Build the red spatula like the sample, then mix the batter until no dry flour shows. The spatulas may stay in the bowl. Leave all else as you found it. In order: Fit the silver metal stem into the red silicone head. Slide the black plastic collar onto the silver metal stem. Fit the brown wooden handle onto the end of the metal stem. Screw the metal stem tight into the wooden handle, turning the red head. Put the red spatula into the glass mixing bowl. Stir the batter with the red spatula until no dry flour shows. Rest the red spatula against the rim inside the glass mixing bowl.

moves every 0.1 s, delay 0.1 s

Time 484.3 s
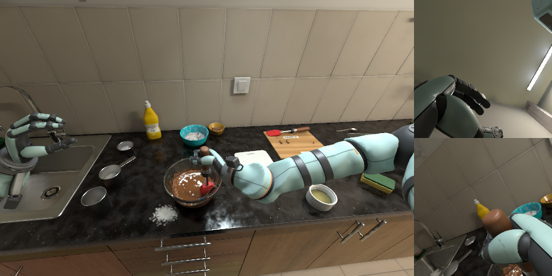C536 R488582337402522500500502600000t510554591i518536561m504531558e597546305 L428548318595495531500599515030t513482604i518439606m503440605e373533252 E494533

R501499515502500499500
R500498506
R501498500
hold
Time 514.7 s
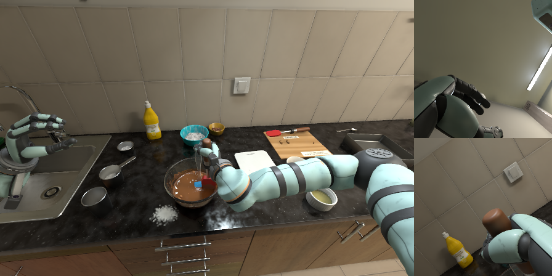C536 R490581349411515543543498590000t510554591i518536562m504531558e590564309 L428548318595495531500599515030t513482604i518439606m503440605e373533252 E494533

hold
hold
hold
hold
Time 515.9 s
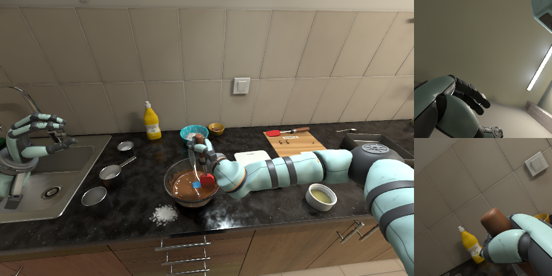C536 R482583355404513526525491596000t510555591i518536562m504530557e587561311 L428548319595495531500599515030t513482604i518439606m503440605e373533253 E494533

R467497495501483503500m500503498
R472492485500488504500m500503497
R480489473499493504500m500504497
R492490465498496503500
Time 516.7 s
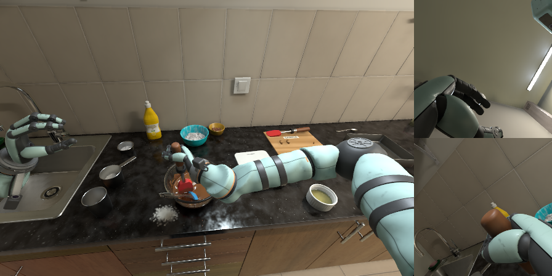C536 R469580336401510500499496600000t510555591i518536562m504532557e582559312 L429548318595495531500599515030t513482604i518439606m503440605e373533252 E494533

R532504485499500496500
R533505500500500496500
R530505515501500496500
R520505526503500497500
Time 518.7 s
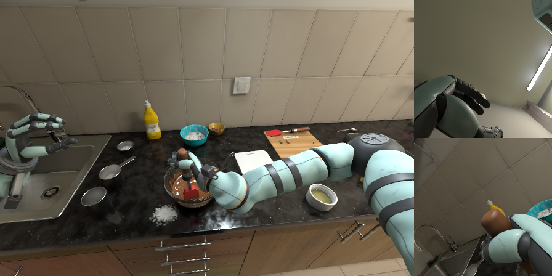C536 R475580330401513500500499600000t510555590i518536562m504532557e587555311 L428548318595495531500599515030t513482604i518439606m503440605e373533252 E494533

R533503513501499496500
R524502525503500496500
R513501533504500497500
R503501536504500499500
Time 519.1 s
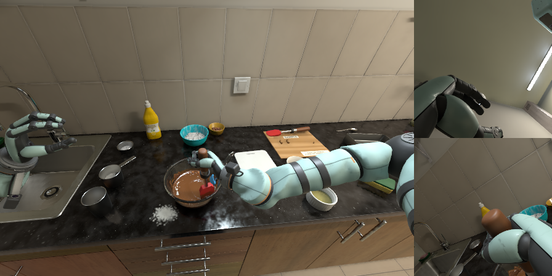C536 R487582335402518500499497600000t510555591i518536562m504532558e598551306 L428547318595495531500599515030t513482604i518439606m503440605e373533252 E494533

R495500537504500500500
R487498535504500501500
R481497530504500502500
R474496521503500502500
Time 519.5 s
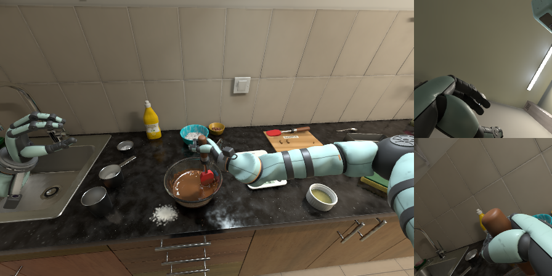C536 R485582351401517500498492600000t510555591i518536562m504531558e594555308 L428547318595495531500599515030t513482604i518439606m503440605e373533252 E494533

R468494511502500503500
R467494496501500504500
R470494481500500504500
R480494470498500503500
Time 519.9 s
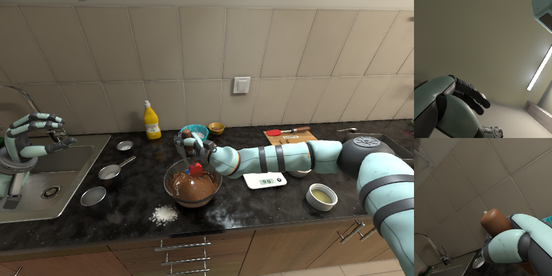C536 R472581356401512500498490599000t510555590i518536562m504531557e582559312 L428547318595495531500599514030t513482604i518439606m503440605e373533251 E494533

R492496464497501501500
R502497462496500500500
R511498462496500499500
R519498466497500498500
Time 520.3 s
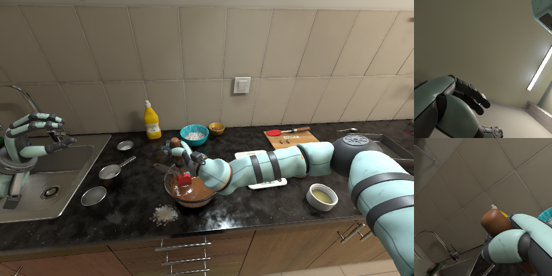C536 R467580341400510500499495600000t510555590i518536562m504532557e579558313 L429547318595495531500599515030t513482604i518439606m503440605e373533252 E494533

R525499471497500497500
R531500479498500496500
R535500488499499496500
R534500503501499496500
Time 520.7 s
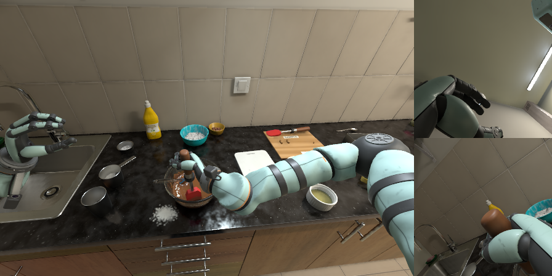C536 R477580329401514500500499600000t510555590i518536562m504532557e589555310 L428547318595495531500599515030t513482604i518439606m503440605e373533252 E494533

R530501517502500496500
R521501527503500496500
R512501531503500497500
R506500525503500498500
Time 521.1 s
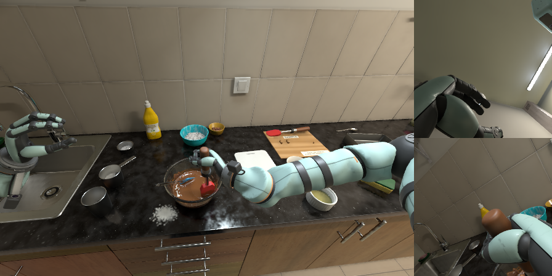C536 R488581335402519500499497600000t510555590i518536562m504532558e599551305 L428547318595495531500599515030t513482604i518439606m503440605e373533252 E494533

R502499515502500499500
R501499507
hold
hold
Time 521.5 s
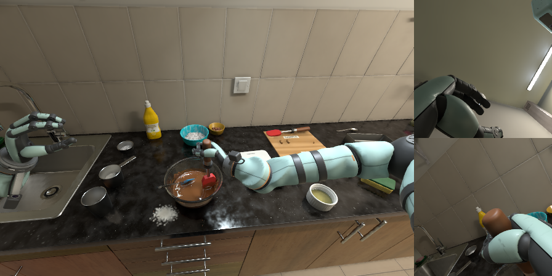C536 R489582343402519500499495600000t510555591i518536562m504532558e599552305 L428547318595495531500599514030t513482604i518439606m503440605e373533252 E494533

hold
hold
hold
hold
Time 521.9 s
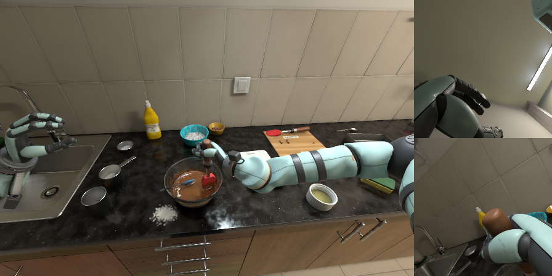C536 R489582343402519500499495600000t510555591i518536562m504532558e599552305 L428547318595495531500599515030t513482604i518439606m503440605e373533252 E494533

hold
hold
hold
hold
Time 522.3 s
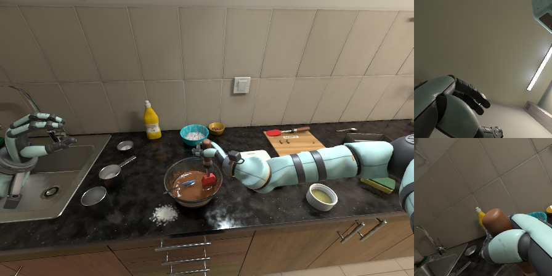C536 R489582343402519500499495600000t510555591i518536562m504532558e599552305 L428547318595495531500599515030t513482604i518439606m503440605e373533252 E494533

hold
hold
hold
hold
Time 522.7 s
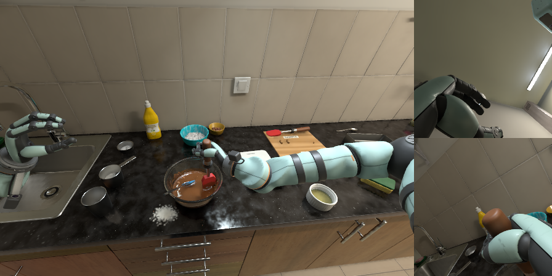C536 R489582343402519500499495600000t510555591i518536562m504532558e599552305 L428547318595495531500599515030t513482604i518439606m503440605e373533252 E494533

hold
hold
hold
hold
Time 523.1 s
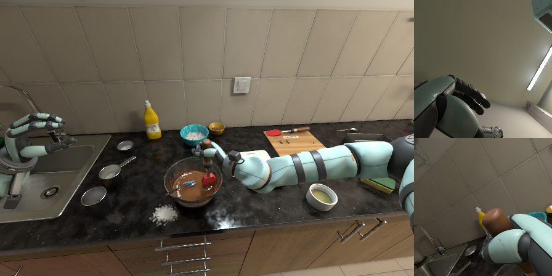C536 R489582343402519500499495600000t510555591i518536562m504532558e599552305 L428547318595495531500599515030t513482604i518439606m503440605e373533252 E494533

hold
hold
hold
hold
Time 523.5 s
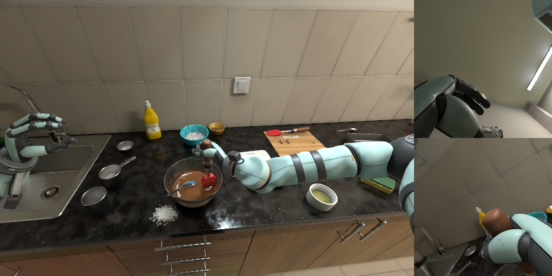C536 R489582343402519500499495600000t510555591i518536562m504532558e599552305 L428547318595495531500599515030t513482604i518439606m503440605e373533252 E494533

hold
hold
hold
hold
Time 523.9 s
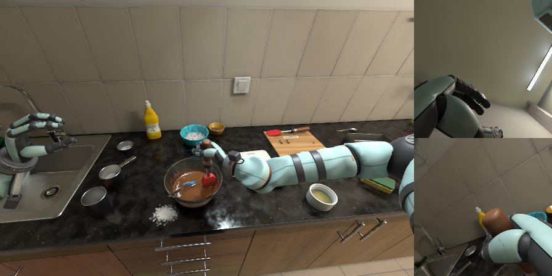C536 R489582343402519500499495600000t510555591i518536562m504532558e599552305 L428547318595495531500599515030t513482604i518439606m503440605e373533252 E494533

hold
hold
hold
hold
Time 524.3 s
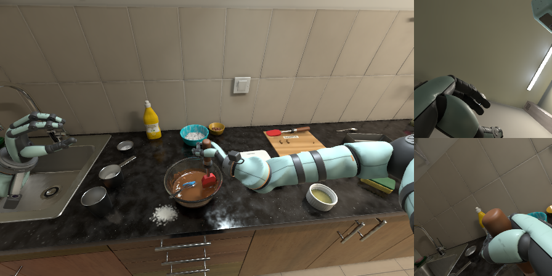C536 R489582343402519500499495600000t510555591i518536562m504532558e599552305 L428547318595495531500599515030t513482604i518439606m503440605e373533252 E494533

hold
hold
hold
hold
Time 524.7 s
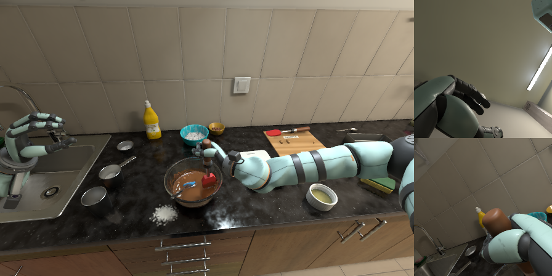C536 R489582343402519500499495600000t510555591i518536562m504532558e599552305 L428547318595495531500599515030t513482604i518439606m503440605e373533252 E494533

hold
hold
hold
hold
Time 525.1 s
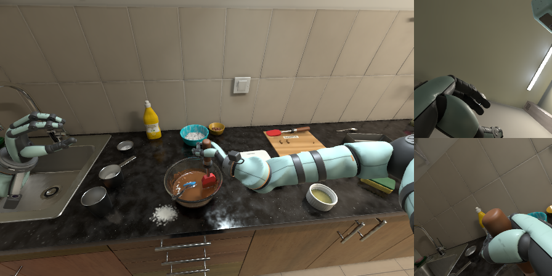C536 R489582343402519500499495600000t510555591i518536562m504532558e599552305 L428547318595495531500599515030t513482604i518439606m503440605e373533252 E494533

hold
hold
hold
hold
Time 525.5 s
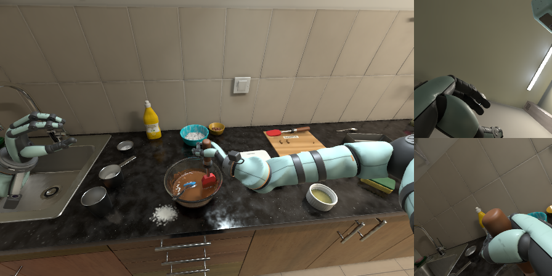C536 R489582343402519500499494600000t510555591i518536562m504532558e599552305 L428547318595495531500599515030t513482604i518439606m503440605e373533252 E494533

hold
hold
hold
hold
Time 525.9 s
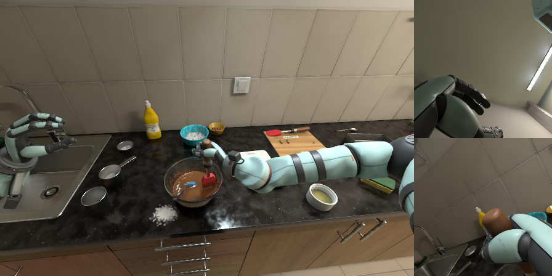C536 R489582343402519500499494600000t510555591i518536562m504532558e599552305 L428547318595495531500599515030t513482604i518439606m503440605e373533252 E494533

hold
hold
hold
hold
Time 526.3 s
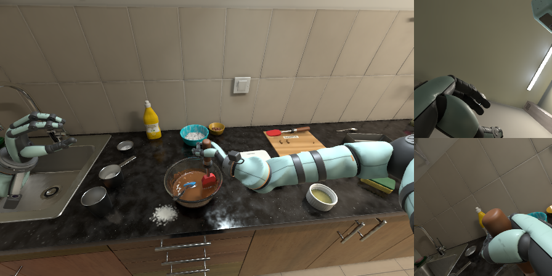C536 R489582343402519500499494600000t510555591i518536562m504532558e599552305 L428547318595495531500599515030t513482604i518439606m503440605e373533252 E494533

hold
R501499505501500499500
R498500511501500500500
R492501519502500501500
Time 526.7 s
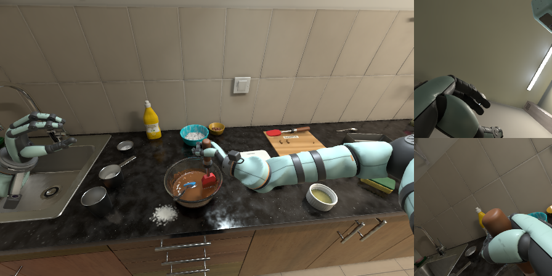C536 R489582344402519500499494600000t510555591i518536562m504532558e599552305 L428547318595495531500599515030t513482604i518439606m503440605e373533252 E494533

R486500527504500501500
R478499526504499502500
R471499519503499503500
R467497505501500504500
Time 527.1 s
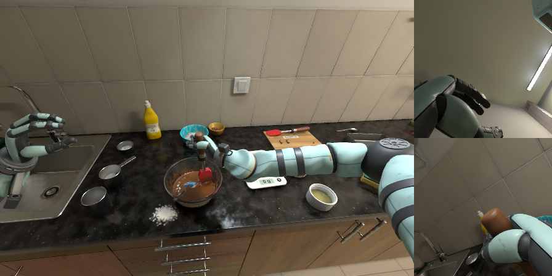C536 R482583354401515500498491600000t510555591i518536562m504531557e591558309 L428547318595495531500599515030t513482604i518439606m503440605e373533252 E494533

R467496490500500504500
R474496476498500503500
R484496466497500502500
R497497461497501501500
